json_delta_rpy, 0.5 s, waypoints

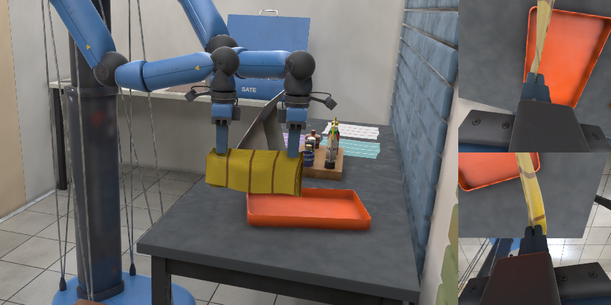R 515 47 206, 0 0 -100, 69 -72 0, 2. L 650 175 206, -1 0 -100, -69 72 0, 2. Base. Camera 1436 -764 568, -71 64 -29, 66 75 4

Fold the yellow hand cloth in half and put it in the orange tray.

{"right": {"position": {"x": -1.1, "y": -0.4, "z": 0.5}, "rotation": {"roll": -0.1, "pitch": 0.0, "yaw": -0.1}, "grip": 0.01}, "left": {"position": {"x": -0.7, "y": 0.1, "z": 0.8}, "rotation": {"roll": 0.1, "pitch": -0.1, "yaw": 0.0}, "grip": 0.01}, "base": {"forward": 18.2, "left": 5.8, "turn_left": 0.0}}
